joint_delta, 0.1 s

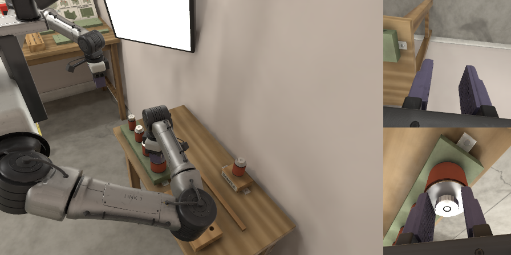R joints 68 34 -78 121 74 -99 130, 410 -101 101, 0 0 -100, -73 -69 0, 36. L joints 120 71 -122 137 94 -81 -122, 349 310 188, 0 0 -100, 7 100 0, 35. Torso joints 274. Base. Camera 131 -699 842, 42 61 -67, 85 -53 6

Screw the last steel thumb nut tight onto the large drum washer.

R512499510504518489505500 B500500500
